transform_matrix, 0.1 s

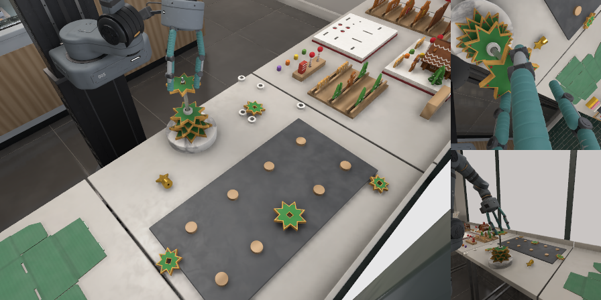R 481 60 221, 18 -38 -91, 98 -5 22, 75. Base. Camera 1048 -294 725, -48 42 -77, 69 72 -3
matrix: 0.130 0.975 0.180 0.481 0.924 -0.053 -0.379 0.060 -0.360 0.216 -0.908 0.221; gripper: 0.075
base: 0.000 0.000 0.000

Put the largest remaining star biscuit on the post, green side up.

matrix: 0.130 0.975 0.180 0.481 0.924 -0.053 -0.380 0.060 -0.361 0.216 -0.907 0.188; gripper: 0.070
